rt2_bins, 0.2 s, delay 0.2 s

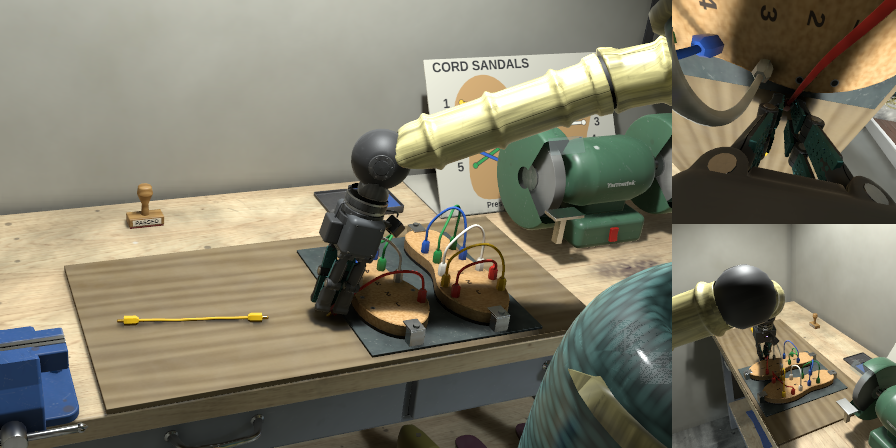R 742 -187 894, 8 24 -97, -92 39 2, 13. Camera -191 627 1652, 67 -58 -46, -62 -78 8

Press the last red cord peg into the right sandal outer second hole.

0 129 130 142 98 139 124 255
